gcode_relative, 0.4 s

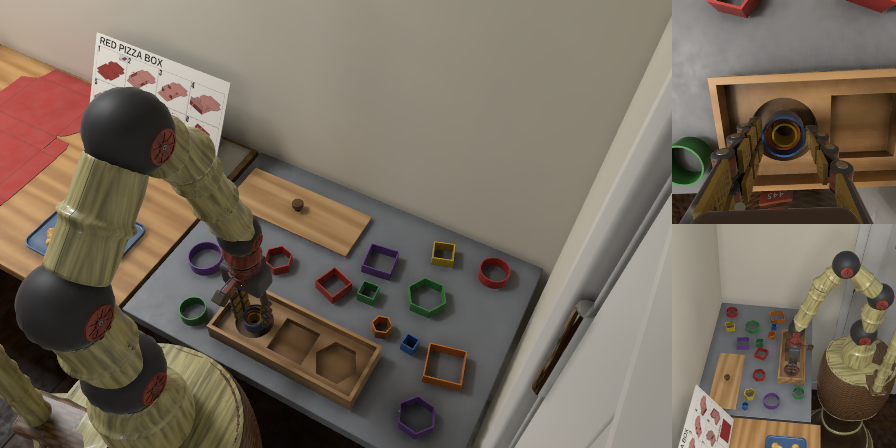R 344 -44 55, 0 0 -100, -16 -99 0, 49. Base. Camera -272 -452 1253, 59 21 -78, 34 -94 0

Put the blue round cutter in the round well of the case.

G91 G1 X0.2 Y0.5 Z-5.8 A0.0 B0.0 C0.0 S44.3
